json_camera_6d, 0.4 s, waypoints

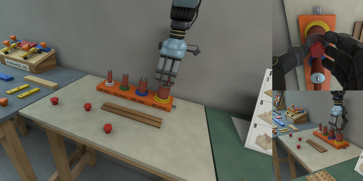R 141 -57 625, -11 87 49, -39 41 -82, 28, tips 0 -27 176, 30 20 178, 0 23 179, -30 20 178. Camera 384, 12 -86 -49
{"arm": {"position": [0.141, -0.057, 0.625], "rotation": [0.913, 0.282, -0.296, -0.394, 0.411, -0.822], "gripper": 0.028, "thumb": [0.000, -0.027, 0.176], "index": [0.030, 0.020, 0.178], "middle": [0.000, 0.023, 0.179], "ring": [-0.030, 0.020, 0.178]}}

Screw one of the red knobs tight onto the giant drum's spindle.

{"arm": {"position": [0.141, -0.057, 0.625], "rotation": [0.782, 0.377, -0.496, -0.613, 0.324, -0.721], "gripper": 0.010, "thumb": [0.000, -0.015, 0.171], "index": [0.030, 0.018, 0.176], "middle": [0.000, 0.016, 0.176], "ring": [-0.030, 0.018, 0.176]}}
